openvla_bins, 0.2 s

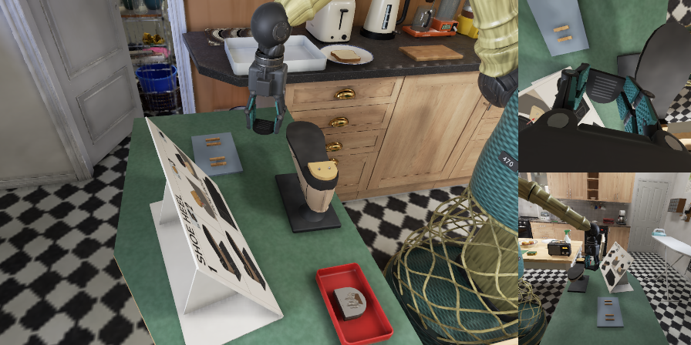R 15 -131 811, -5 75 66, 97 20 -15, 57. Camera 636, 3 -76 -65

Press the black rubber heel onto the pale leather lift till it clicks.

157 139 106 126 109 111 103
